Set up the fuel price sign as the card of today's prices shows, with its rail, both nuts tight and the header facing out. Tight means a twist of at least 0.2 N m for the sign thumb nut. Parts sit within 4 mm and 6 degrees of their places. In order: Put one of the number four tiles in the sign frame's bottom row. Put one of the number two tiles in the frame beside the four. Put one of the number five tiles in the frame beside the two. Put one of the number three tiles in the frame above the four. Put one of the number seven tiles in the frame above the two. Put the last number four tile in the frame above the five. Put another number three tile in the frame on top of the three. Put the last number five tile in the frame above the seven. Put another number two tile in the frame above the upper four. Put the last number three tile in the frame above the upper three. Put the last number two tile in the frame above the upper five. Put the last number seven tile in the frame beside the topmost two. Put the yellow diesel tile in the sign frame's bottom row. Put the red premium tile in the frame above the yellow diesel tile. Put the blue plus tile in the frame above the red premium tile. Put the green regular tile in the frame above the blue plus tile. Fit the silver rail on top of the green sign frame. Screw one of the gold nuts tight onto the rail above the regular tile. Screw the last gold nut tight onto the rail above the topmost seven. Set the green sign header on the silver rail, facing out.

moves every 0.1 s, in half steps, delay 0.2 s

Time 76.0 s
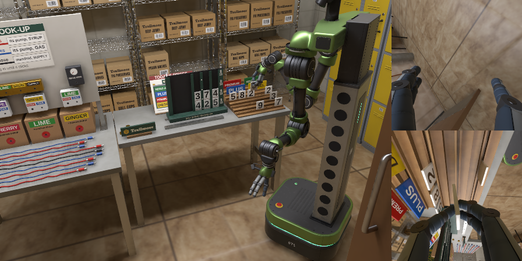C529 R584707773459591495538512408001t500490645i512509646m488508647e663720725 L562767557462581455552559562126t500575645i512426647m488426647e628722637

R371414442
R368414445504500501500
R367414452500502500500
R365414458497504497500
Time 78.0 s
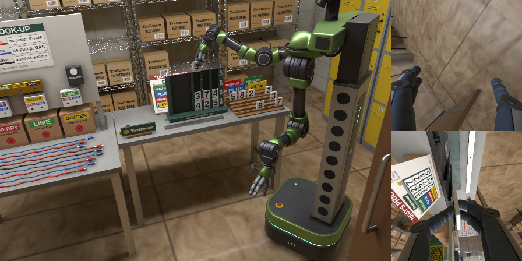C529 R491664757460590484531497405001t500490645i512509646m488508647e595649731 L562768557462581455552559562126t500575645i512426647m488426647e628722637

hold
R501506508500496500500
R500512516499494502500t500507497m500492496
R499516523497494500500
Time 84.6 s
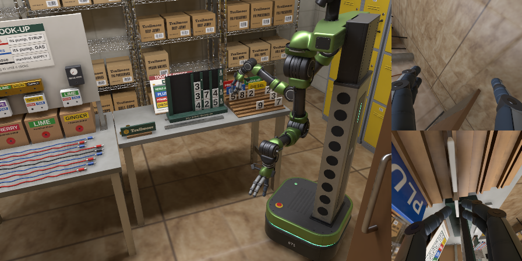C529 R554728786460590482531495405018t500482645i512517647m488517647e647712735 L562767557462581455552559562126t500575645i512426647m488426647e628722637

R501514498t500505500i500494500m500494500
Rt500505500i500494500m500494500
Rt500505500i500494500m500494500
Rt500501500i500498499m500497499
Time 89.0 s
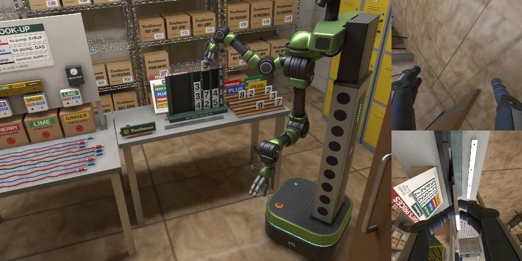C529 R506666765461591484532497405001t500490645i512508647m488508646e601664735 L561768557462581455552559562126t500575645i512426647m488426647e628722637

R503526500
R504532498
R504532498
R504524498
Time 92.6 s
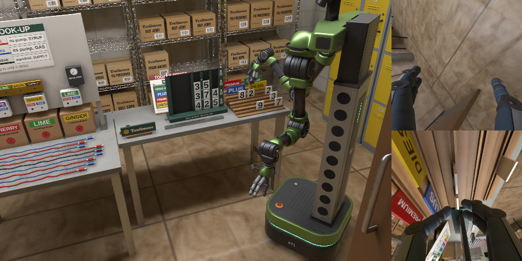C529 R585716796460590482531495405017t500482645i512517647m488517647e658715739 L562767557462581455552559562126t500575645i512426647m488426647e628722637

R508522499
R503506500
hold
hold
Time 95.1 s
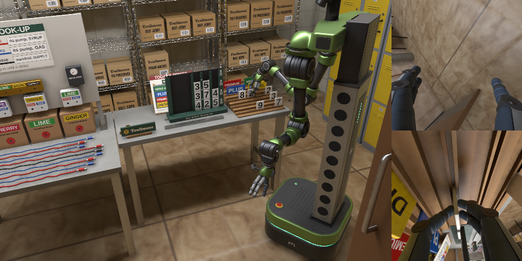C529 R588733796460590482531495405003t500489646i512509648m488509648e667720730 L562767557462581455552559562126t500575645i512426647m488426647e628722637

R503474500m500494497
R506446500503502497500
R511416499502502491500t500509496
R515392489506504481500
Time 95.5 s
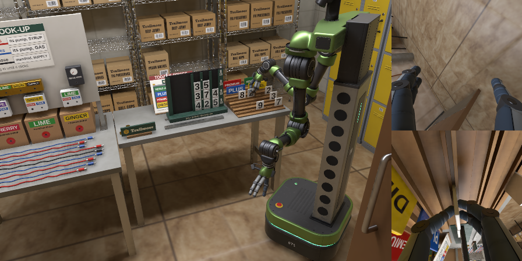C529 R588732796460590482531495405001t500490645i512508647m488509647e666720731 L562767557462581455552559562126t500575645i512426647m488426647e628722637

R515378476506504468500
R494376461506504468500
R460378445
R427386435504500493500
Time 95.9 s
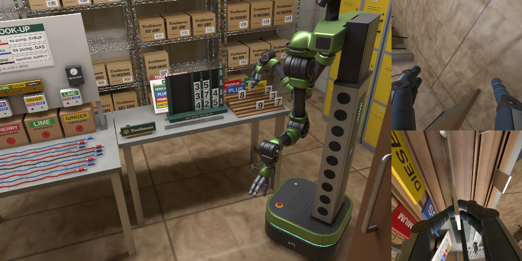C529 R590715794470594486528495404001t500490645i512508647m488509647e660717736 L562767557462581455552559562126t500575645i512426647m488426647e628722637

R405394429502496504500
R395402429500494513500
R392408429497492516500
R392410429496492517500
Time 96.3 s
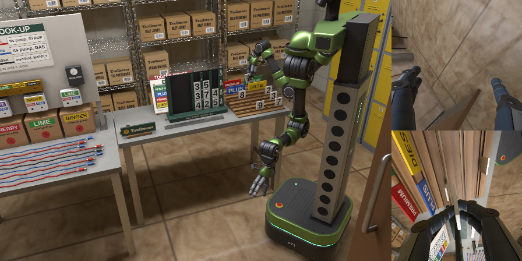C529 R579697784474596488528496404001t500490645i512508647m488509647e645710740 L562767557462581455552559562126t500575645i512426647m488426647e628722637

R391410427496494517500
R390410429496496517500
R387410432495496515500
R382414441497498513500
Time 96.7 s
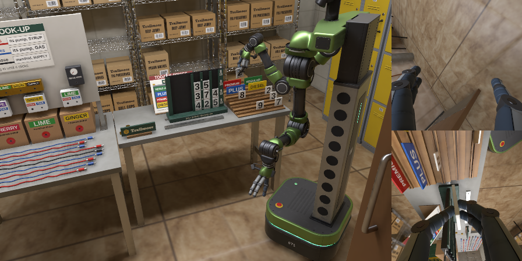C529 R561683772466593485532497405001t500490645i512508647m488509647e632701740 L562767557462581455552559562126t500575645i512426647m488426647e628722637

R376416454498502509500
R375428474498504506500
R377444499499506504500
R394466519
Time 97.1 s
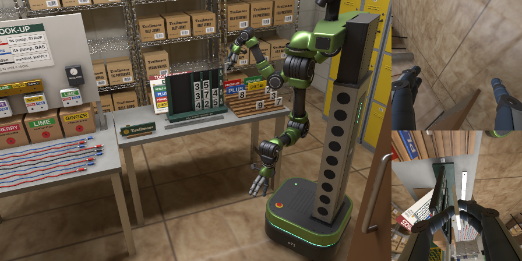C529 R539667762461590483533497406001t500490645i512508647m488509647e614686736 L562768557462581455552559562126t500575645i512426647m488426647e628722637

R419486530502504501500
R450498528
R476502519
hold
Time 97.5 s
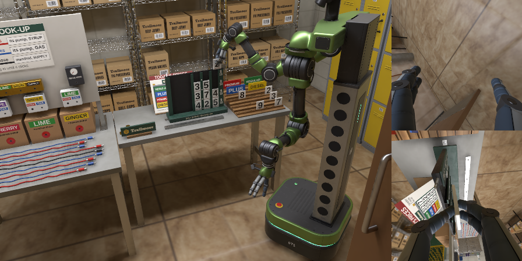C529 R524664765460590484531496405001t500490645i512508647m488509647e608677737 L561768557462581455552559562126t500575645i512426647m488426647e628722637

hold
hold
hold
Rm500493497
hold
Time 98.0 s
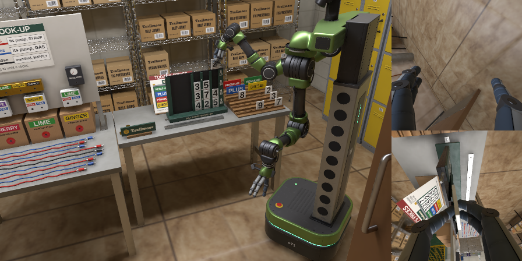C529 R522664766460590484530497405001t500490645i512508647m488509647e607674737 L561768557462581455552559562126t500575645i512426647m488426647e628722637

R504498501
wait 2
R503504508498500499500
R501508517
R499514523
R498514524
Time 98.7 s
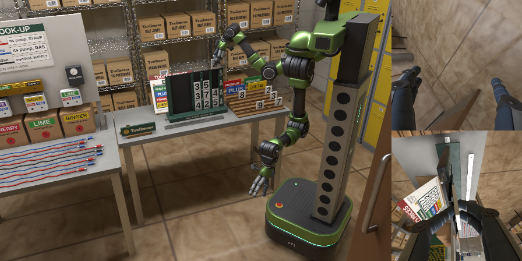C529 R522664767460590484530497405001t500490645i512508647m488509647e607675738 L561768557462581455552559562126t500575645i512426647m488426647e628722637

R497514519
R501514511
R502520504
R503526500
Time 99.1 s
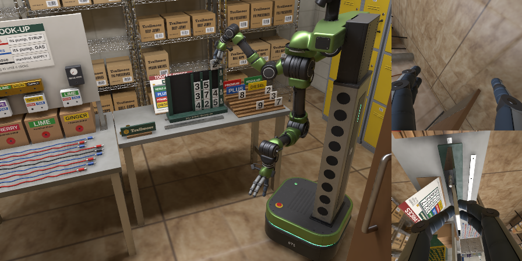C529 R522667770460590484530496405001t500490645i512508647m488509647e608674739 L561768557462581455552559562126t500575645i512426647m488426647e628722637

R504532498
R504532498
R504524498
hold
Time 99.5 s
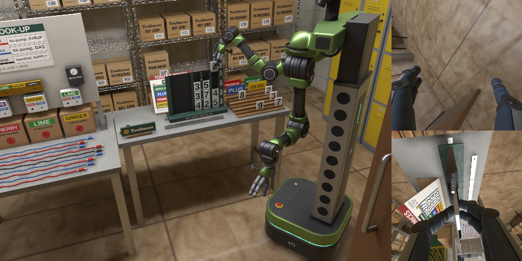C529 R521671771460590484530496405001t500490645i512509647m488509646e609677739 L562768557462581455552559562126t500575645i512426647m488426647e628722637

hold
hold
R503496500t500506498i500494498m500495498
R503494500t500502499i500498499m500498499
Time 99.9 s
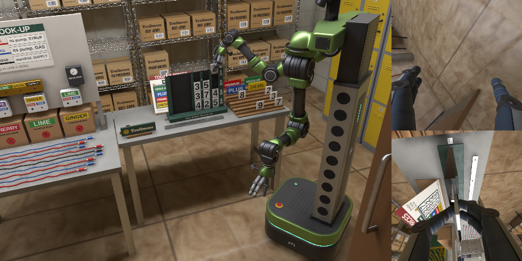C529 R522674770460590484530496405001t500490645i512509647m488509646e610679739 L561768557462581455552559562126t500575645i512426647m488426647e628722637

R503492500t500499500i500501500m500501500
R503492500t500498500i500502500m500502500
R503492500t500497500i500503500m500503500
R503490500t500496500i500504500m500504500
R503476500t500494500i500507500m500506500
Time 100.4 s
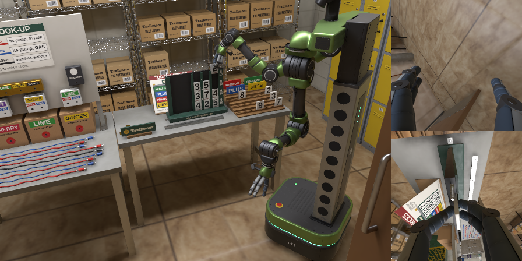C529 R522673770460590484530496405004t500489646i512510647m488511647e610678739 L561768557462581455552559562126t500575645i512426647m488426647e628722637

R507458501
R529434506499500502500
R559424514500498503500i500501500
R601442524500496506500
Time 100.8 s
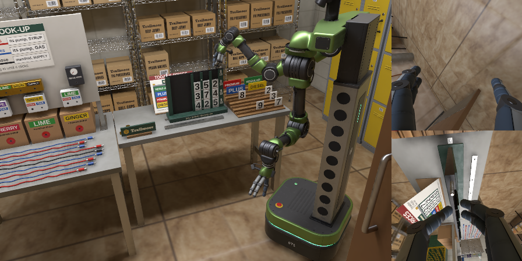C529 R522670770460590484530496405015t500483646i512516647m488516647e609677739 L561768557462581455552559562126t500575645i512426647m488426647e628722637

R633478530500494506500
R653518531502494504500
R657546529500494503500
R654568524500494503500
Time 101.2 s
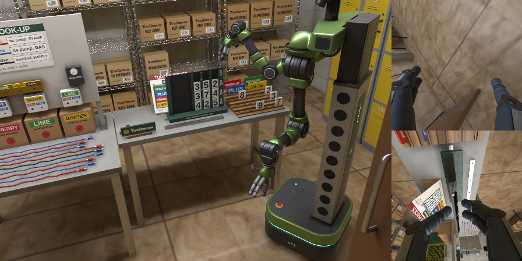C529 R534661774458589484532497405018t500482646i512517647m488517647e612678743 L561768557462581455552559562126t500575645i512426647m488426647e628722637

R649582520499494502500
R645592519497494500500
R640596518
R638600518
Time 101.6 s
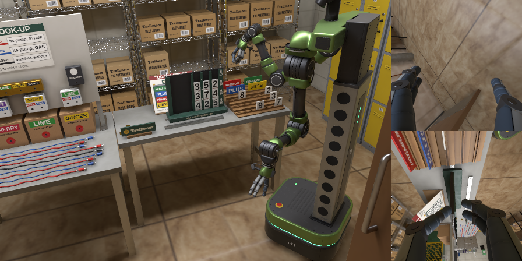C529 R558669779456588483535499406018t500482646i512517647m488517647e626693747 L562767557462581455552559562126t500575645i512426647m488426647e628722637

R636600517497498497500
R636600517
R638598518497500497500
R638598518497502497500
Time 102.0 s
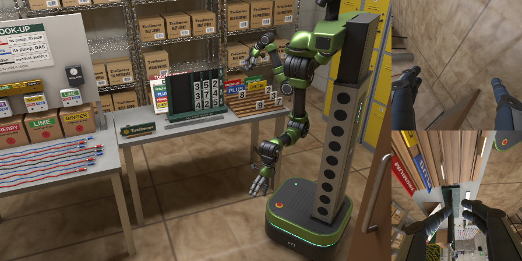C529 R580685782457588481536498407018t500482646i512517647m488517647e646708745 L562767557462581455552559562126t500575645i512426647m488426647e628722637

R638596518498504496500
R637596515500506494500
R634598513501506496500
R621602509501506496500
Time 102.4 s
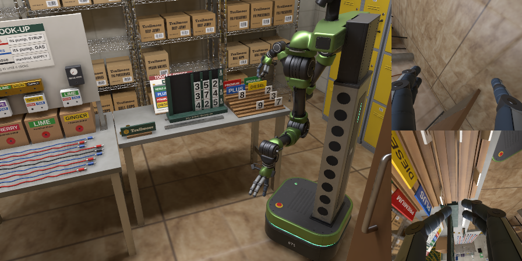C529 R605703786458589480535495407018t500482646i512517647m488517647e669720733 L562767557462581455552559562126t500575645i512426647m488426647e628722637

R603600506501506496500
R571588503
R544572501503504497500
R520546499
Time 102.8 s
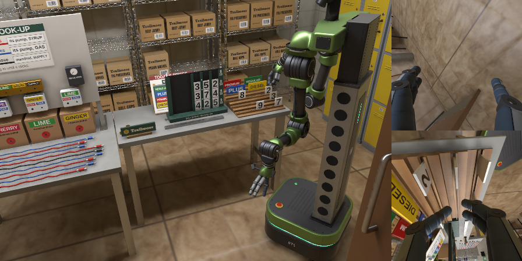C529 R622718788459589481532495406018t500482646i512517647m488517647e679723723 L562767557462581455552559562126t500575645i512426647m488426647e628722637

hold
hold
hold
hold
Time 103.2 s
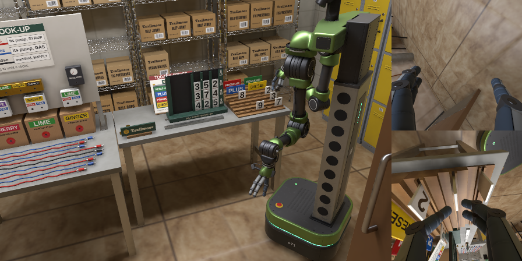C529 R628727788460590483531496405018t500482646i512517647m488517647e683724715 L562767557462581455552559562126t500575645i512426647m488426647e628722637

hold
hold
hold
R500498497
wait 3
R501514498
R501532498
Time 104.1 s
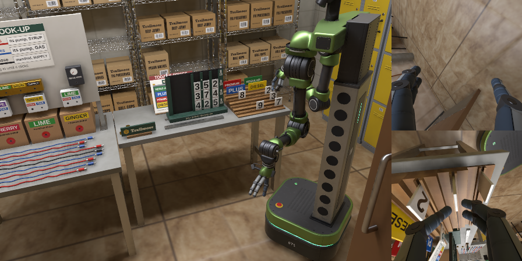C529 R628727788460590483531496405018t500482646i512517647m488517647e683724715 L562767557462581455552559562126t500575645i512426647m488426647e628722637

R501548498
R501552498t500505500i500494500m500496500
R501542498m500495500
R501528498t500505500i500493499m500495500
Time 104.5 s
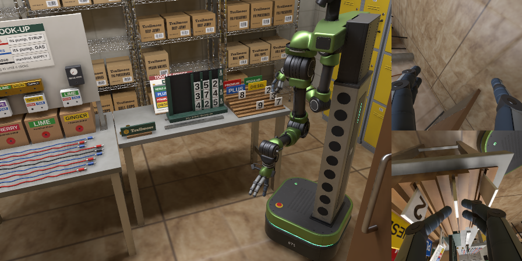C529 R628732788460590483531496405018t500482646i512517647m488517647e684724712 L562767557462581455552559562126t500575645i512426647m488426647e628722637

R500514500t500506500i500493499m500495500
Rt500505500i500494500m500495500
Rt500506500i500495500m500495500
Rt500500499i500500499m500494500
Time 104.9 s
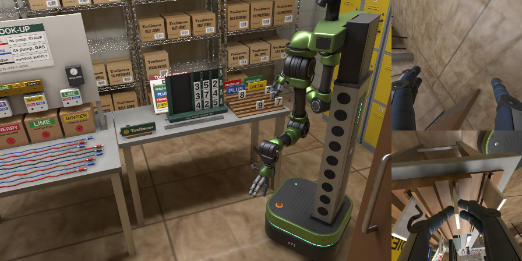C529 R627737788460590483531496405004t500489646i512509647m488511647e685724709 L562767557462581455552559562126t500575645i512426647m488426647e628722637

Rt500504498i500496498m500498499
Rt500507496i500494497m500496497
R501490498t500511496i500492497m500495497
R503472500t500510496i500492497m500494497
